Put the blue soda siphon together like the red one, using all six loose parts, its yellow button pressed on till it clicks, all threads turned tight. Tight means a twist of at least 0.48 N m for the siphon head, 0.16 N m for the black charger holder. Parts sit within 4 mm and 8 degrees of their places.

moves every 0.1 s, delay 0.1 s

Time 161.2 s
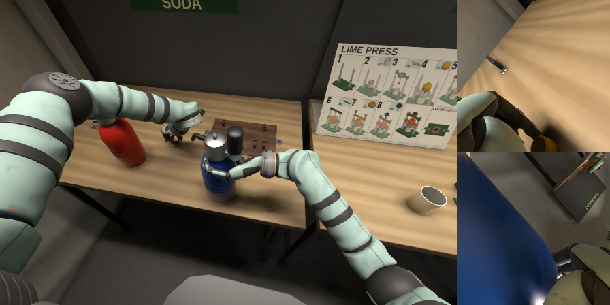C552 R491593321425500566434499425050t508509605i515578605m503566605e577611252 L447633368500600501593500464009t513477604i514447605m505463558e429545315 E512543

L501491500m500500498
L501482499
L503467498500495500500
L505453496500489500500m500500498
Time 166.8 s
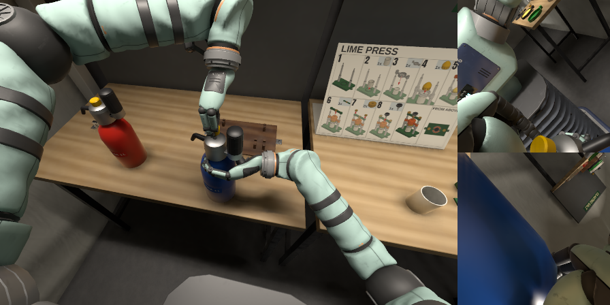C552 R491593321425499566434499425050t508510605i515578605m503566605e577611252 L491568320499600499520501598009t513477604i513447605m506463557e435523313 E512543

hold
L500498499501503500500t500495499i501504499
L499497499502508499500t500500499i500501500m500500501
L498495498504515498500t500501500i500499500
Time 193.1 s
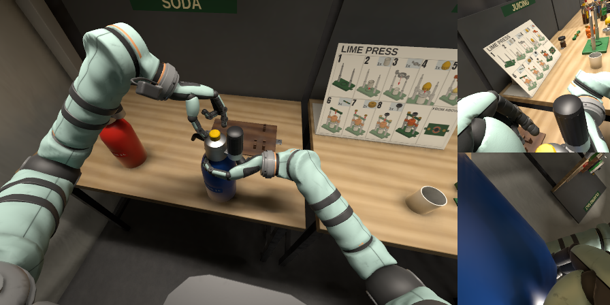C552 R491593322425500566434499425049t507510605i515577605m503566605e577611252 L491568321522594475422502438023t513485604i513436606m505463562e409573302 E512543

L503497498516499513500
L503498498514500511500
L502499498511500509500t500497500i500504499e507488507
L501499499506500505500t500495500i500506499
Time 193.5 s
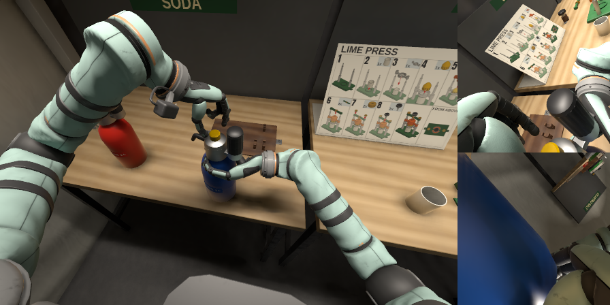C552 R491593322425500566434499425049t507510605i515577605m503566605e577611253 L492568321503600497422501438023t513485604i513436606m505463562e411565305 E512543

hold
Lt500496500i500504500
Lt500496500i500503500
Li500503500
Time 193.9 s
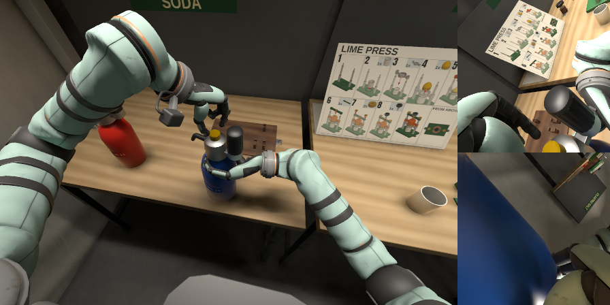C552 R491593321425500566434499425049t507510605i515577605m503566605e577611252 L492568321501600501422501438013t513478604i513443605m505463562e411564306 E512543

Lt500496500i500503500
Lt500496500i500503500
Lt500496500i500503500
Lt500496500i500504500
Lt499496500
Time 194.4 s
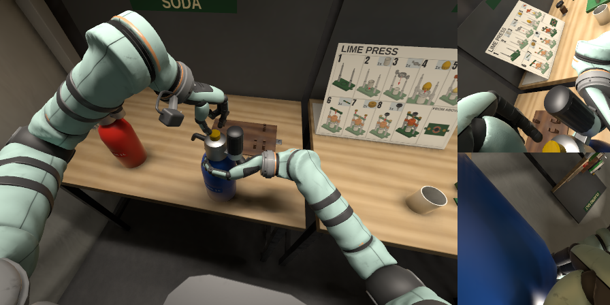C552 R491593321425500566434499425049t507510605i515577605m503566605e577611252 L492568321501600500422501438007t513474604i513446605m505463562e411564306 E512543

Lt499496500i500504500
Lt499496500i500504500
Lt500496500i500504500
Lt500496500i500504500
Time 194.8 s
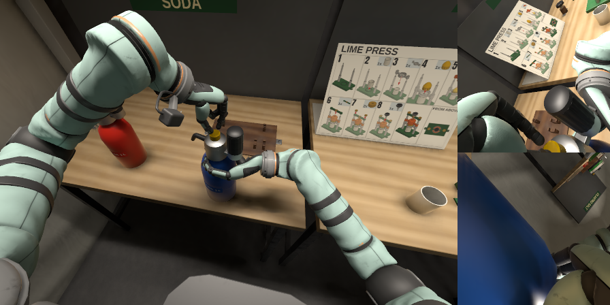C552 R491593321425500566434499425049t507510605i515577605m503566605e577611252 L492568321501600500422501438000t512469604i513451605m505463562e411564306 E512543

Lt500496500i500504500
Lt500495500i500504500
Li500505500
Lt501496499i501504499
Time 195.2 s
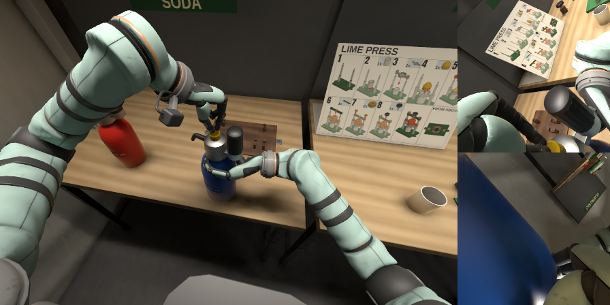C552 R491593321425500566434499425049t507510605i515577605m503566605e577611252 L492568321501600500422501438000t512465605i514455606m505463562e411564306 E512543

Lt501491497i502509497m500500498
Lt501495498i501505498m500500497
hold
Lm500500497
hold
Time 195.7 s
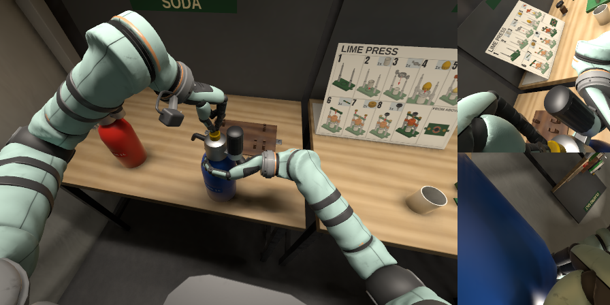C552 R491593321425500566434499425049t507510605i515577605m503566605e577611252 L492568321501600500422501438000t513465604i514456605m505463559e411564306 E512543

L501502500500500501500
L501506500
L501507500
L501508500t501494498i501506498
L501511500t501490496i502510496m500500499
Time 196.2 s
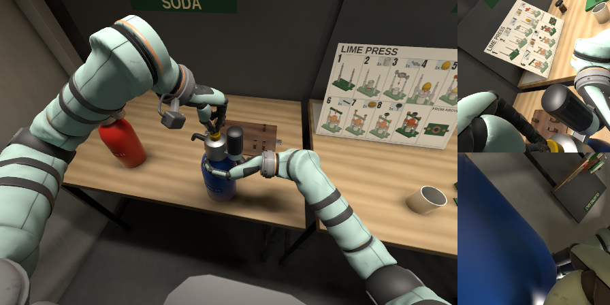C552 R491593322425500566434499425049t507510605i515577605m503565605e577611253 L492569321500600501422501438000t513465604i514456605m505463558e411565306 E512543

L500513500t501488496i502512496m500500497
hold
hold
L501510501m500500498
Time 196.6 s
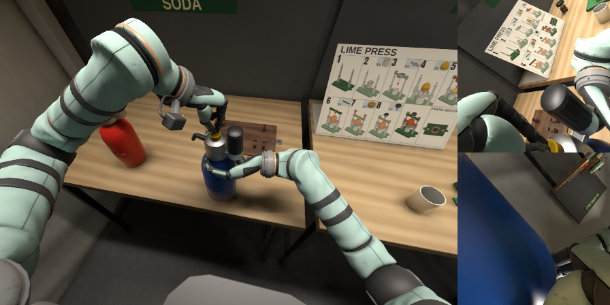C552 R491593322425499566434499425049t507510605i515576605m503565605e577611254 L492569321501600501422501438000t513464604i514456606m505463555e411566306 E512543

L501506501
L501500501
Rt506525497 L501494500m500499499e502497502
L501489500i501511496
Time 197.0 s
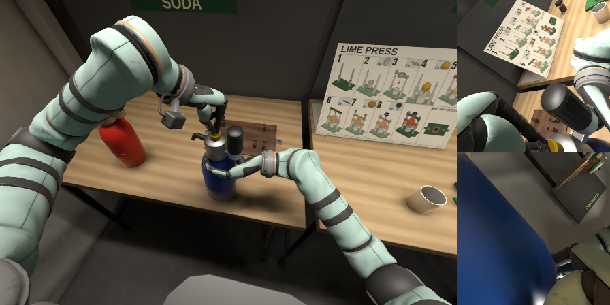C552 R491593322425500566434499425049t507510605i515577605m503565605e577611253 L492569321500600500422500438000t512464604i515457606m506463553e412564306 E512543

L501487499t501490497i501510496
L501491499m500500501
Lt501492498i501507498
Lt502497499i500499500m500501504
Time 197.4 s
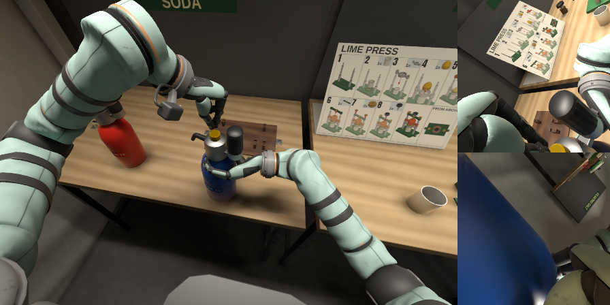C552 R491593321425500566434499425048t507510605i515577605m503565605e577611252 L492565321500600500422500438000t511466605i514459605m505462553e412561307 E512543

Lm500501506
Lt501497499m500501506
Lt501496499m500500505
Lt501497499
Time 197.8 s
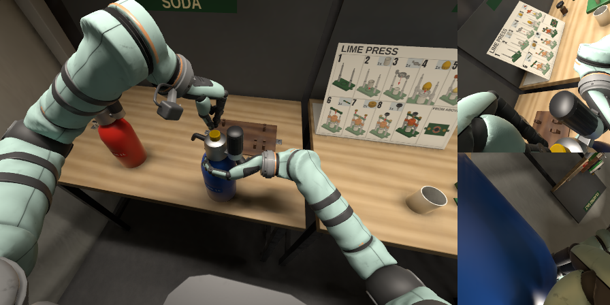C552 R491593321425500566434499425048t506510605i515577605m503565605e577611252 L492565321500600500422500438000t512467605i514458605m505463559e412561307 E512543

Li500499500
Lm500500501
Lt501496499
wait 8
Lt500497499
hold
hold
hold
Lt501496499
hold
hold
hold
hold
hold
Lt501496498i501501499
Lm500500499
Li500500499
hold
hold
Lm500500499
R502503500t505516499i502488501m501495499 L500497500
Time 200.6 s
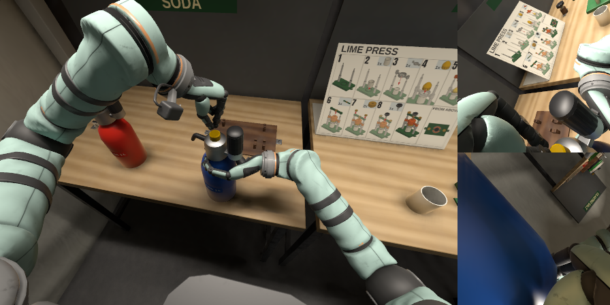C552 R491593321425500566434499425048t506510605i515577605m503565605e577611252 L492565321500600500422500438000t512467604i515459605m505463561e412561307 E512543

R502502500t501504500i500497501m500499500 L500490500t500502500i499494501m499500500
R502501501t500499500i500501500m500501500 L496483502t500510500i498483502m500500501
R502500500t500499500i500501500m500501500 L484477506t500514500i499485501m500500502
R501499500t501498500i501500500m500501499 L471473510i499484500e480488491
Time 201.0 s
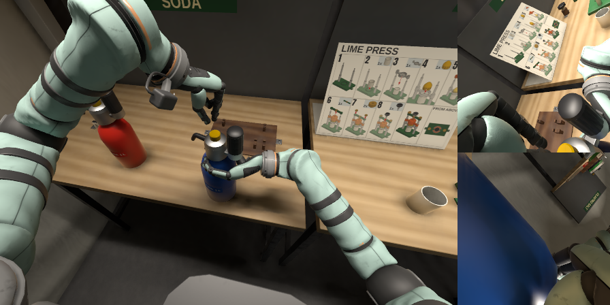C552 R491593321425500566434499425053t506508605i514580605m502568605e577610252 L488559322500600500422500438007t512475605i513448607m505463561e409556306 E512543

R501498500i501500501m500502500 L462471512i500492499e475489487
R501498499t500496500i500501501m500503500 L461473512t500502500i499495499e476489486
R501498499t503489500i502504500m501515500 L470479510e483492490
Rt504494500i503502500m501510500 L482487506t501499500
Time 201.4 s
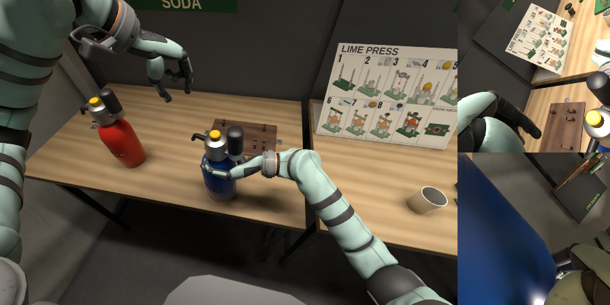C552 R491593321425500566434500425062t507503605i514584605m503573605e577610252 L473548327501600500422501438017t512481605i513441606m505463562e400551300 E512543

Rt505491500i503506499m501512500 L493494502
Rt504490499i504506499m500511500 L499497500
Rm500509500
Ri504501499
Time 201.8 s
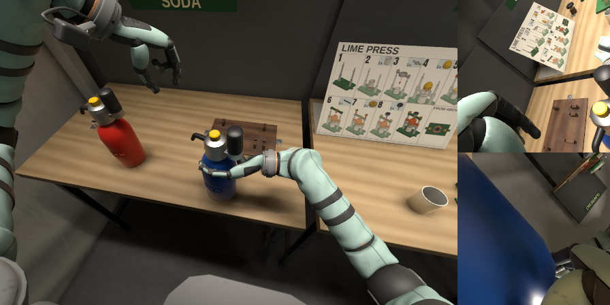C552 R491592321425500566434500425080t512492604i517591603m503588606e577610252 L470546328500600500422500438016t513480604i513440606m505463562e398550299 E512543

hold
Ri502500500
Rt501499500
Ri502500500
Ri501500500
Ri501499500 Lt500499500
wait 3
R503501499
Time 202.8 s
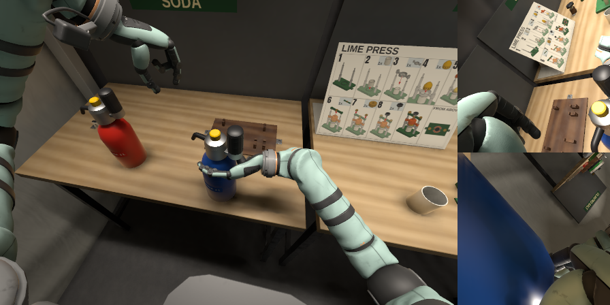C552 R491592321425500566434499425080t513490603i518589604m503589605e577610252 L470546328500600500422500438015t513479604i513440606m505463562e398550300 E512543

R508503494
R516504487
R528502477
R539495470
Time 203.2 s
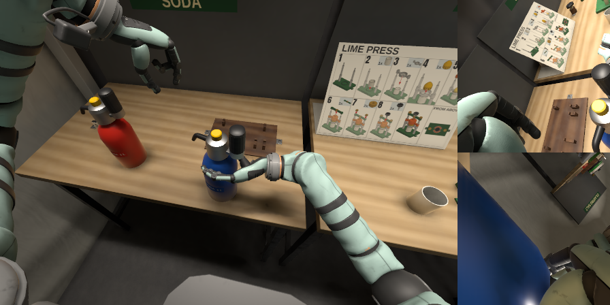C552 R496594317425500566434500425080t513490603i519587605m503589605e583612246 L471547328500600500422500438015t513479604i513440606m505463562e398550299 E512543

R545485469i499503499
R547478472
R546476476
R540478481
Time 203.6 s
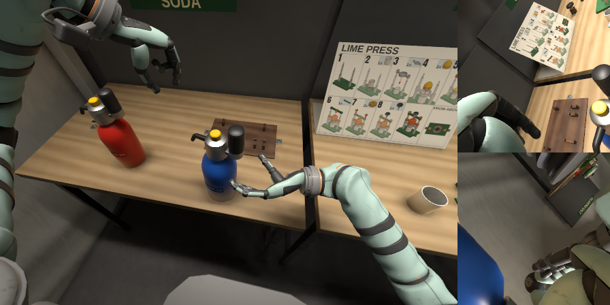C552 R515588305425500566434500425080t513490603i518589604m503589605e599609234 L470546328500600500422500438015t513479604i513440606m505463562e398550299 E512543

R528484487
R517489491
hold
hold
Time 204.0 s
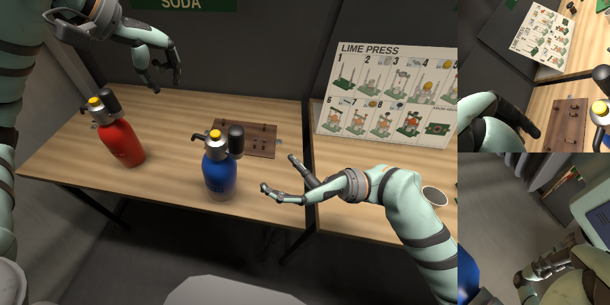C552 R526582300425500566434500425080t513490603i518589604m503589605e605606230 L470546328500600500422500438015t513479604i513440606m505463562e398550299 E512543

R500498499
hold
hold
hold
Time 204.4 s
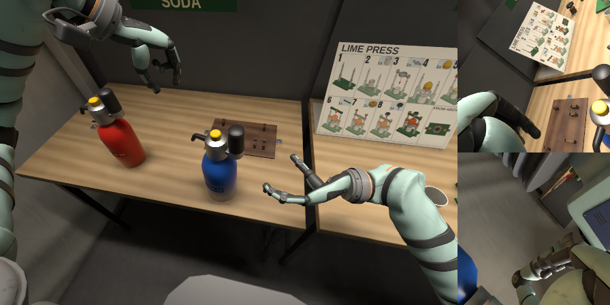C552 R526582300425500566434500425080t513490603i518589604m503589605e605606230 L470546328500600500422500438015t513479604i513440606m505463562e398550299 E512543

R500499499 L500498498
hold
hold
hold
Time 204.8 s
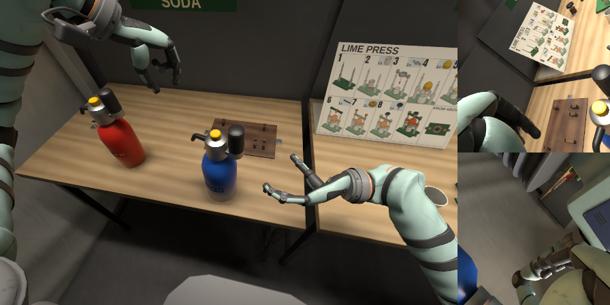C552 R526582300425500566434500425080t513490603i518589604m503589605e605606230 L470546328500600500422500438015t513479604i513440606m505463562e398550299 E512543

hold
hold
hold
hold
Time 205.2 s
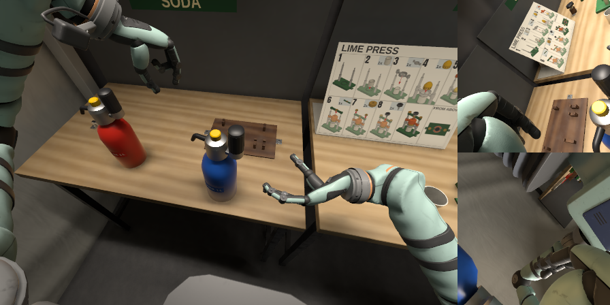C552 R526582300425500566434500425080t513490603i518589604m503589605e605606230 L470546328500600500422500438015t513479604i513440606m505463562e398550299 E512543

done
